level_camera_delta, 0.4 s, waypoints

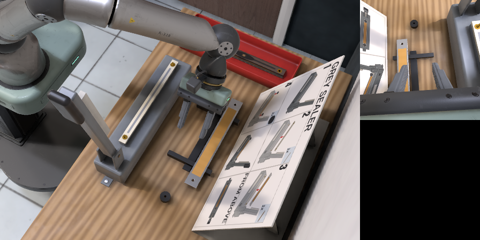R 33 1005 541, -27 83 -49, -88 0 47, 47. Camera 1097, 0 87 49, 100 0 0

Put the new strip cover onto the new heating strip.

R544518473496499501500
